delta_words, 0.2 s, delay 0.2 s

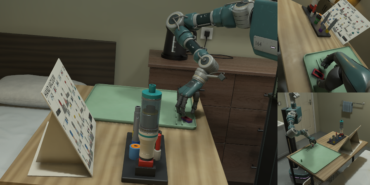R 250 570 1550, 0 100 0, -82 0 -57, 40, tips 15 19 125, 24 74 125, 6 75 125, -10 41 66, -21 39 59. Base. Camera 615, 2 31 95, 100 -7 0

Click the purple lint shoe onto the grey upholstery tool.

R down 23 away 1 tipaway 0 close 8t501506499i500496500m500496499r500500499l499500500 B500500500
